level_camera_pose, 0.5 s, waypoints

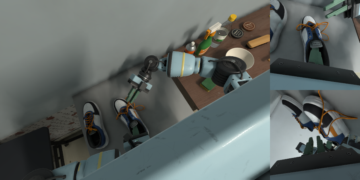R -96 618 169, -57 35 -75, 71 67 -23, 13. L -73 654 33, -19 72 67, 96 -2 29, 0. Base. Camera 744, -11 94 33, 99 11 0
R476655292443535425571567477013 L482664258481572567596498529000 B500500500

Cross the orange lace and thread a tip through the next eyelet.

R476655292443534425496590544013 L482664258481572567596498530000 B500501500
